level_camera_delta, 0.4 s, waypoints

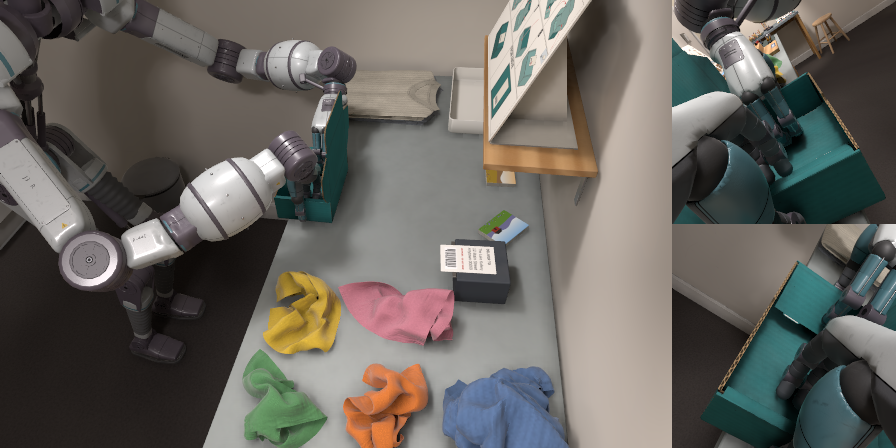R -140 903 962, -2 99 -11, 23 12 97, 50, tips 21 20 153, 30 90 153, 6 90 154. L -92 876 1126, -4 97 -23, 14 23 96, 40, tips 22 -29 153, 30 -88 154, 6 -90 154. Base. Camera 1728, -5 71 70, 100 7 0

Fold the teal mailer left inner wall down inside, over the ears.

R499514498497500501485t500507499i500502501m500500501 L502518500524500497494t500497499i500502500m500502500 B500500500
